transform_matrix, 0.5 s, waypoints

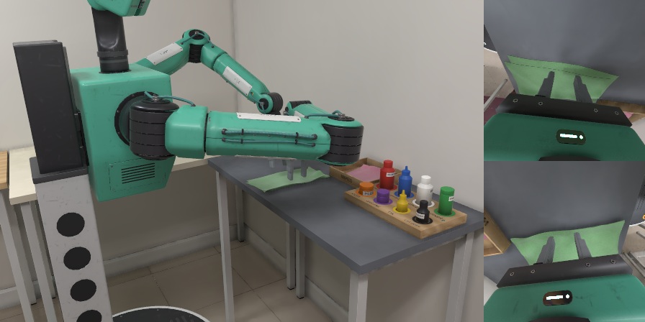R 570 -60 37, 0 8 -100, -100 2 0, 40. L 570 52 41, -1 -25 -97, 100 -1 0, 40. Base. Camera -162 -1141 546, 42 85 -33, 89 -46 -5
right matrix: -0.015 -1.000 0.004 0.570 -0.997 0.016 0.081 -0.060 -0.081 -0.003 -0.997 0.037; gripper: 0.040
left matrix: 0.014 1.000 -0.006 0.570 0.968 -0.015 -0.250 0.052 -0.251 -0.002 -0.968 0.041; gripper: 0.040
base: 0.000 0.000 0.000

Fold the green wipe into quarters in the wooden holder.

right matrix: -0.019 -1.000 0.004 0.569 -0.997 0.019 0.080 -0.061 -0.080 -0.002 -0.997 0.011
left matrix: 0.016 1.000 -0.005 0.569 0.968 -0.017 -0.250 0.050 -0.250 -0.001 -0.968 0.012
